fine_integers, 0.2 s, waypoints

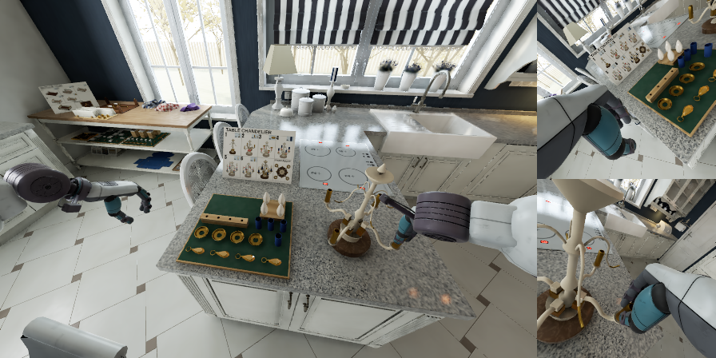R 537 -324 190, 3 2 -100, 75 -66 1, 10, tips 21 44 152, 30 72 154, 6 75 153. L 427 559 202, 0 0 -100, -96 26 0, 34, tips 21 -31 153, 30 -85 155, 6 -85 155. Base. Head 13 40. Camera 129 19 696, 75 17 -64, 22 -98 0
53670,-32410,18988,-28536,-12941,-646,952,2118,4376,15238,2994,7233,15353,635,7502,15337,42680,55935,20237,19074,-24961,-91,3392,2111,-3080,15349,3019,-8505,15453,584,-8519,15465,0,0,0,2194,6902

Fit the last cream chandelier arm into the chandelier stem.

53746,-32135,18386,-28709,-13023,-27,0,2586,6573,14439,2939,5824,14825,638,6768,15052,42665,55942,20203,19072,-24957,-94,3527,2132,-3027,15257,3014,-8449,15458,594,-8568,15472,11,-18,-3,2170,6897
